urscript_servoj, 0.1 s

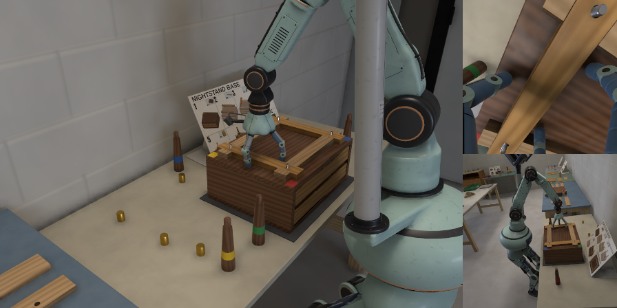R joints -23 17 126 -8 28 104, 333 152 179, 1 0 -100, 28 -96 0, 109, tips 0 -47 146, 61 35 146, -60 35 146. Torso joints 255. Base. Camera -499 819 752, 73 -50 -47, -57 -82 -1
servoj([-0.4095, 0.3048, 2.2004, -0.1399, 0.4948, 1.8115])
rq_move(60)
set_thumb([0.000, -0.047, 0.146])
set_index([0.061, 0.035, 0.146])
set_middle([-0.060, 0.035, 0.146])
set_torso([0.255])
set_base([0.000, 0.000, 0.0000])

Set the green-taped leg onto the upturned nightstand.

rq_move(68)
set_thumb([0.000, -0.046, 0.146])
set_index([0.059, 0.034, 0.146])
set_middle([-0.059, 0.034, 0.147])
